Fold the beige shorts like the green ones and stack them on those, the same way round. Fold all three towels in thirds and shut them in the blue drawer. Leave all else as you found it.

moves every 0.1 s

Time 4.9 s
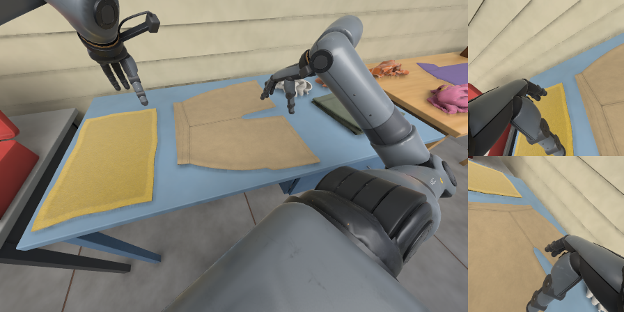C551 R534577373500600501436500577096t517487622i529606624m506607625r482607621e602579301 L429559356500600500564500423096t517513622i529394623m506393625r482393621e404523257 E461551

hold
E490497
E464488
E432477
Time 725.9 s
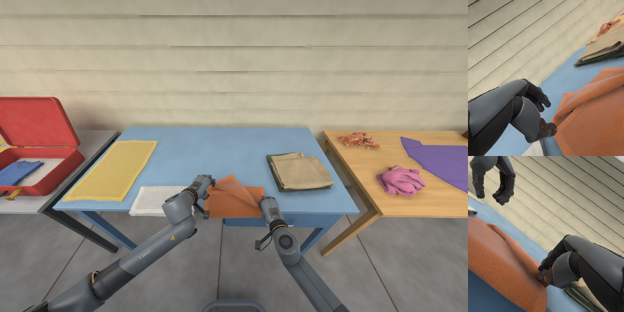C543 R528661346489577563487436575000t516538624i524550625m506551626r487548620e578624221 L470650357510593536472537411034t517478623i526428625m506428624r485428621e400615250 E500543

L518495532490504503500
L520495531491504503500
L521496531491504503500
L520498530491504503500
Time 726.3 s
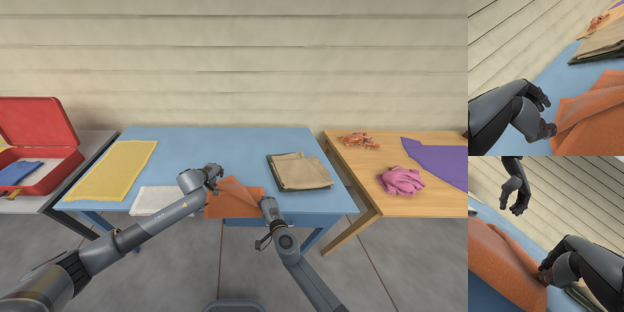C543 R528661346489577563487436575000t516538624i524550625m506551626r487548620e578624221 L478649370507597521465522409034t517479623i526428625m506428624r485428621e404609272 E500543

L520501530492505503500
L520505529493505503500
L520510528494504503500
L519514526494504503500
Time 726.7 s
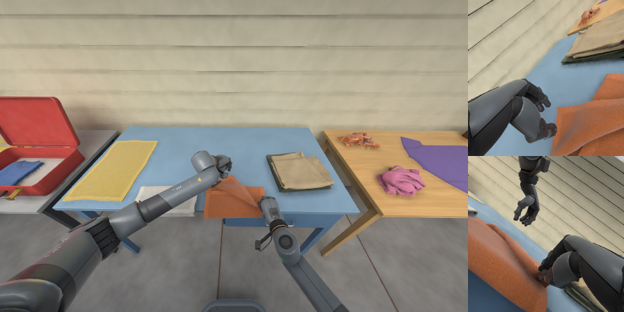C543 R528662346489577563487436575000t516538624i524550625m506551626r487548620e578624221 L486652383504600509458510410034t517479623i526428625m506428624r485428621e415603288 E500543

L519518524494504503500
L517519521495503502500
L513516516497502502500
L509511510498502501500
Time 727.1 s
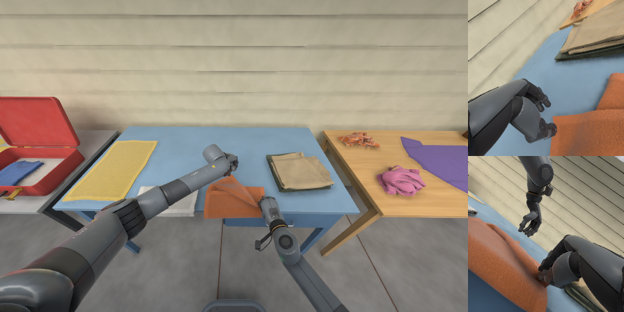C543 R528662346489577563487436575000t516538624i524550625m506551626r487548620e578624221 L493659391500600500453500411034t517479623i526428625m506428624r485428621e429599298 E500543

L504506504
hold
hold
hold
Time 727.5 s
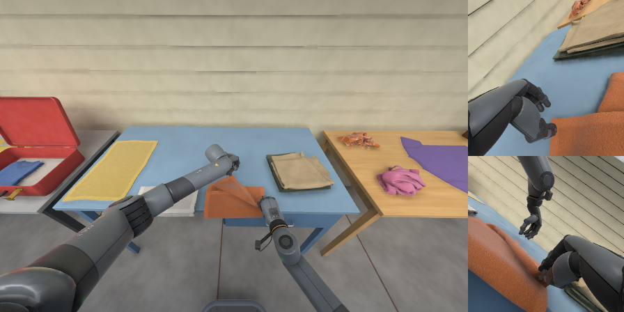C543 R528661346489577563487436575000t516538624i524550625m506551626r487548620e578624221 L494661393500600500452500412034t517479623i526428625m506428624r485428621e432598299 E500543

hold
L500502500
L499505500
L499508500
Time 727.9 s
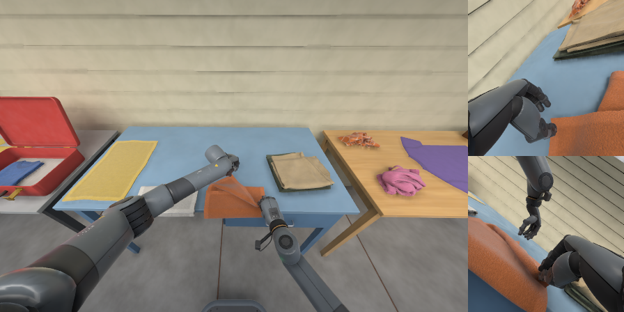C543 R528661346489577563487436575000t516538624i524550625m506551626r487548620e578624221 L494662393500600500453500412034t517479623i526428625m506428624r485428621e432599299 E500543

L499511500499500501500
L500512501
L500510501
L499508501
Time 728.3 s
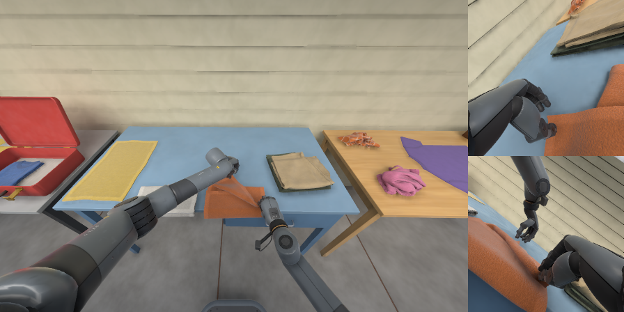C543 R528662346489577563487436575000t516538624i524550625m506551626r487548620e578624221 L493667393499600499453498412034t517479623i526428625m506428624r485428621e434599299 E500543

L500507500
hold
hold
hold
L499500500
